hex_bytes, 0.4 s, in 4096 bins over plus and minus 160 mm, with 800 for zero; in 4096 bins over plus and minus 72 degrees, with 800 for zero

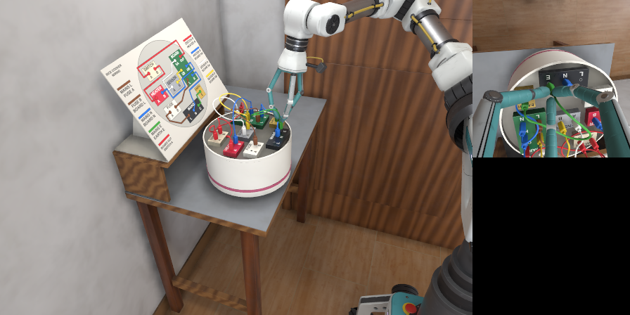R 98 599 957, -18 98 -12, -81 -22 -54, 6, tips 0 -9 200, 8 4 199, -9 5 200. Base. Camera 1553, -4 61 79, 100 7 0

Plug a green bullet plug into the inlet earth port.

8037E288D800800800FF680085080480E7FA80283A7E27FD800800800
